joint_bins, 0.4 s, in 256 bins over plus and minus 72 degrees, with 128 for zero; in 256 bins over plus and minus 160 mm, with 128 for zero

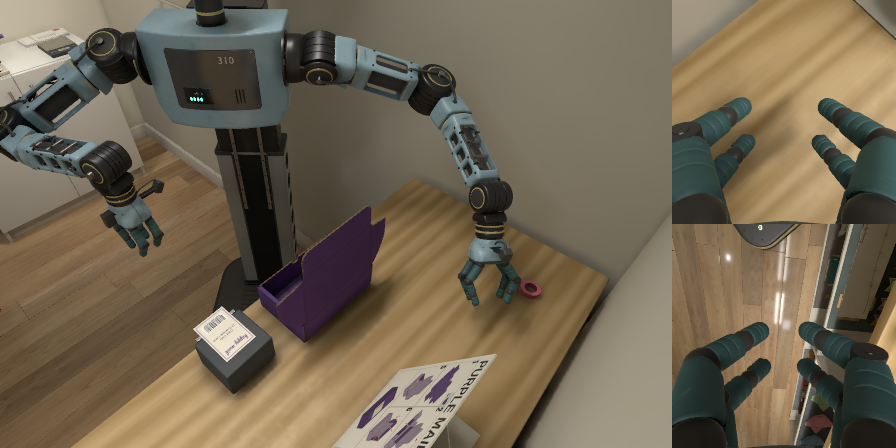R joints 56 50 -69 124 70 -97 14, 375 -155 161, 0 0 -100, 57 82 0, 23, tips 18 -20 131, 19 20 131, -19 20 131, -19 -20 131. L joints -28 73 13 78 89 -37 73, 453 619 90, 57 5 -82, 10 -99 1, 54, tips 19 36 131, 19 -35 131, -19 -35 131, -19 34 131. Torso joints 767. Base. Camera 1015 298 865, -71 -2 -70, -3 100 0

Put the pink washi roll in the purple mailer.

128 128 128 128 128 128 128 54 128 128 128 128 128 128 128 128 128 128 128 128 126 116 135 125 68 127 206 156 128 131 128 128 125 128 128 125 128 128 131 128 128 128 128 128
